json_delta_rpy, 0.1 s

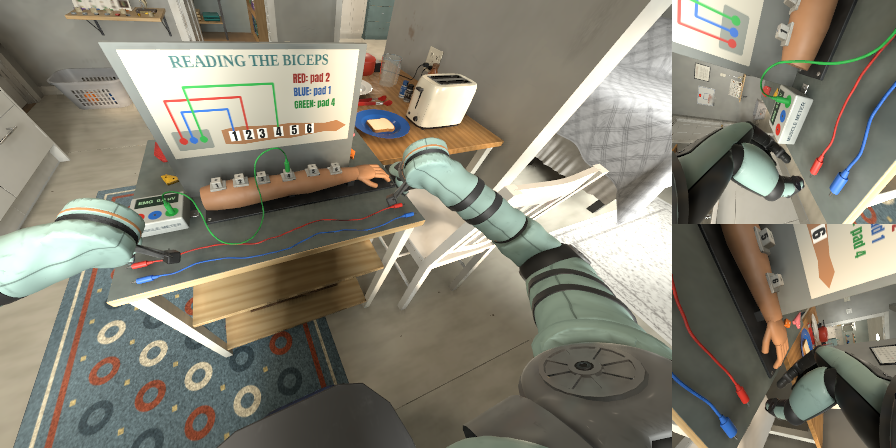R 544 -386 99, 2 -43 -90, 100 -1 3, 9, tips 13 24 104, 13 54 105, 5 37 62. L 542 231 81, 1 43 -90, -100 0 -1, 12, tips 13 -22 105, 13 -56 106, 5 -37 62. Base. Camera 193 -32 491, 57 -28 -77, -35 -93 8

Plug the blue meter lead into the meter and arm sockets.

{"right": {"position": {"x": -6.5, "y": -9.8, "z": -5.6}, "rotation": {"roll": -3.1, "pitch": 0.1, "yaw": 0.0}, "grip": 0.14}, "left": {"position": {"x": -4.5, "y": -0.2, "z": -1.5}, "rotation": {"roll": 3.1, "pitch": -0.5, "yaw": -0.1}}}
